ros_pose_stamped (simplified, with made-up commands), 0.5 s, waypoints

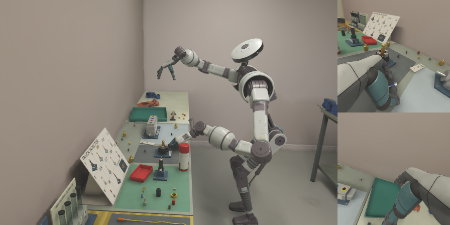R 744 -250 407, 0 0 -100, 97 -23 0, 119, tips 21 -14 152, 30 130 154, 6 130 155. L 658 304 11, 55 -41 -72, -59 -80 1, 14, tips 24 -34 133, 26 -82 135, 8 -54 93. Base. Camera 589 2071 834, 5 -95 -31, -100 -6 2
right_pose: {position: {x: 0.7442, y: -0.2504, z: 0.4073}, orientation: {x: 0.785, y: 0.619, z: -0.001, w: 0.002}}
right_gripper: {position: 0.1190}
right_thumb: {thumb_x: 0.0213, thumb_y: -0.0136, thumb_z: 0.1519}
right_index: {index_x: 0.0299, index_y: 0.1296, index_z: 0.1536}
right_middle: {middle_x: 0.0058, middle_y: 0.1303, middle_z: 0.1545}
left_pose: {position: {x: 0.6582, y: 0.3041, z: 0.0113}, orientation: {x: 0.882, y: -0.289, z: 0.353, w: 0.119}}
left_gripper: {position: 0.0137}
left_thumb: {thumb_x: 0.0241, thumb_y: -0.0341, thumb_z: 0.1334}
left_index: {index_x: 0.0258, index_y: -0.0821, index_z: 0.1350}
left_middle: {middle_x: 0.0083, middle_y: -0.0541, middle_z: 0.0930}
base: {forward: 0.0000, left: 0.0000, turn_left: 0.000}

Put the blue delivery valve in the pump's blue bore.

right_thumb: {thumb_x: 0.0212, thumb_y: -0.0135, thumb_z: 0.1519}
left_pose: {position: {x: 0.6580, y: 0.3047, z: -0.0020}, orientation: {x: 0.882, y: -0.289, z: 0.353, w: 0.119}}
left_gripper: {position: 0.0143}
left_thumb: {thumb_x: 0.0240, thumb_y: -0.0336, thumb_z: 0.1330}
left_index: {index_x: 0.0257, index_y: -0.0827, index_z: 0.1353}
left_middle: {middle_x: 0.0080, middle_y: -0.0542, middle_z: 0.0934}
base: {forward: -0.0001, left: 0.0001, turn_left: 0.000}
